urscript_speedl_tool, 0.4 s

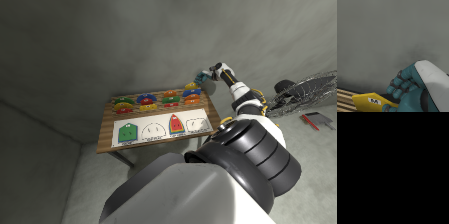R 218 574 682, -59 81 -1, -11 -7 99, 18, tips 15 30 124, 21 64 126, 4 63 126, -12 63 122, -27 66 109. Base. Head -37 55. Camera 727, 0 82 57, 100 0 0

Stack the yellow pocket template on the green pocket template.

speedl(in_tool([-0.020, -0.004, 0.071, -0.01, -0.01, -0.01]), a=5)
rq_move(206)
set_thumb([0.000, 0.000, 0.000])
set_index([0.000, 0.000, 0.000])
set_middle([0.000, 0.000, 0.000])
set_ring([0.000, 0.000, 0.000])
set_little([0.000, 0.000, 0.000])
set_base([0.000, 0.000, 0.000])
set_head([0.00, 0.00])
